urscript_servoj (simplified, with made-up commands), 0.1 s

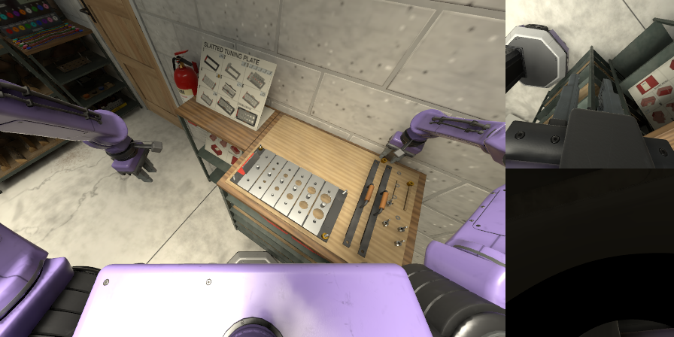R joints 121 50 9 64 -28 -58 39, 542 -582 44, 10 -8 -99, -62 -79 0, 34. L joints 159 13 -14 122 -1 -41 90, 409 353 131, -1 0 -100, 100 -4 -1, 28. Torso joints 789. Base. Head 0 58. Camera 119 0 630, 53 0 -85, 0 -100 0
right: servoj([2.1186, 0.8658, 0.1582, 1.1234, -0.4805, -1.0080, 0.6809])
right: rq_move(163)
left: servoj([2.7780, 0.2204, -0.2440, 2.1308, -0.0122, -0.7163, 1.5720])
left: rq_move(178)
set_torso([0.789])
set_base([0.000, 0.000, 0.0000])
set_head([-0.0025, 1.0115])

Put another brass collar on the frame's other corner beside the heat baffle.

right: servoj([2.0600, 0.8602, 0.1799, 1.0935, -0.4714, -0.9795, 0.6603])
left: servoj([2.7786, 0.2211, -0.2450, 2.1316, -0.0127, -0.7157, 1.5711])
set_base([0.000, 0.000, -0.0001])
